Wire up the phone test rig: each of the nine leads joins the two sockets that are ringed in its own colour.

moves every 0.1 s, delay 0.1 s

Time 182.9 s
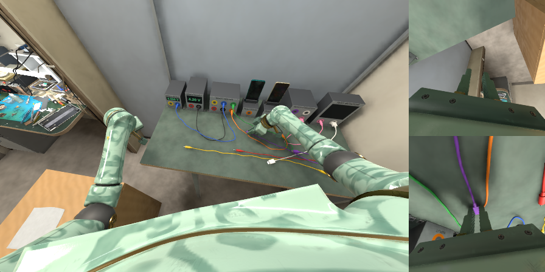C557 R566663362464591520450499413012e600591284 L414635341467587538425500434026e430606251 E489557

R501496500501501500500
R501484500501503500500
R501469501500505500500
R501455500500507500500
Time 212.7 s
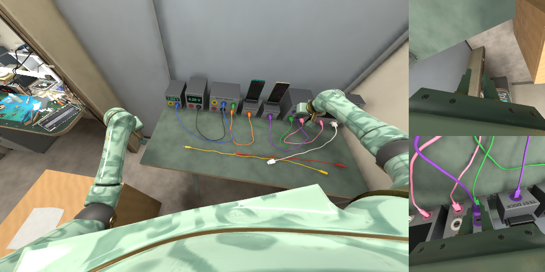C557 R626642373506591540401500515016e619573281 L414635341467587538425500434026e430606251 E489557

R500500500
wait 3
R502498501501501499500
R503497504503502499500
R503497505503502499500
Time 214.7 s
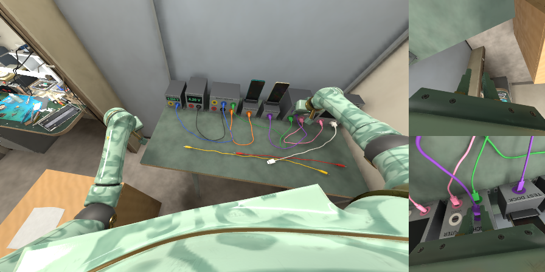C557 R628642379508590543401501517016e616574287 L415635341467587538425500434026e430606252 E489557

hold
hold
hold
R502500508
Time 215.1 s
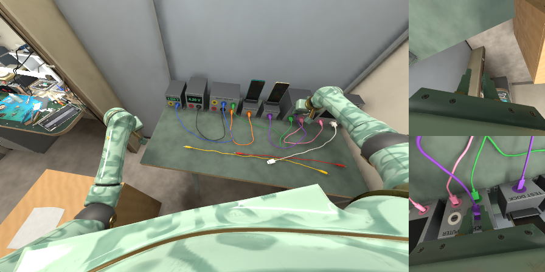C557 R628642380508590543401501517016e615574287 L415635341467587538425500434026e430606252 E489557

R503500510
hold
hold
hold
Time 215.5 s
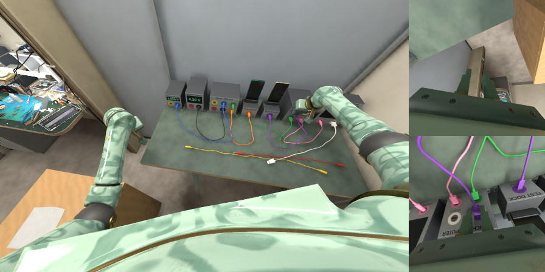C557 R628642380508590542401501517016e614574289 L415635341467587538425500434026e430607252 E489557

R501500504
R500500498
R500499498
R499499498
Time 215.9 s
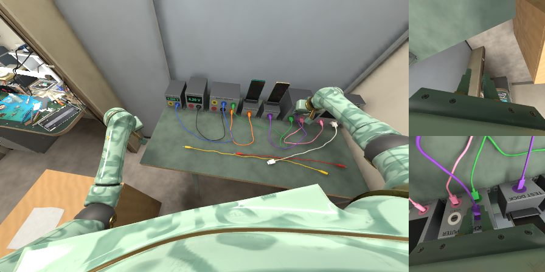C557 R628641379508589544402501517016e616574285 L414635341467587538425500434026e429606251 E489557

hold
hold
R499499498500500500514
hold
hold
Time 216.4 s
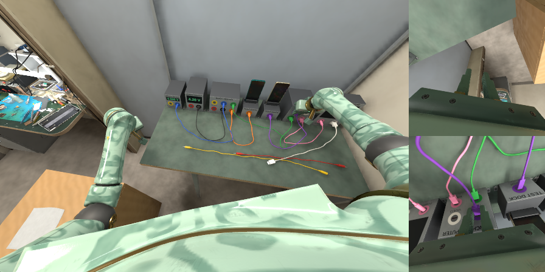C557 R628642379509589544402501517018e616574285 L414635341467587538425500434026e429606251 E489557

hold
R500498499
R499491496
R498483490
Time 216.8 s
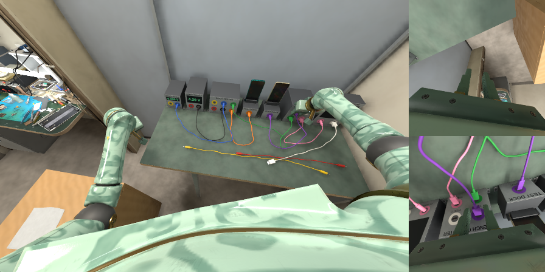C557 R628641378509589544402501517030e616573284 L414635341467587538425500434026e430606251 E489557

R497478480
R495476471499499500500
R490483466499493500500
R485491466499487500500
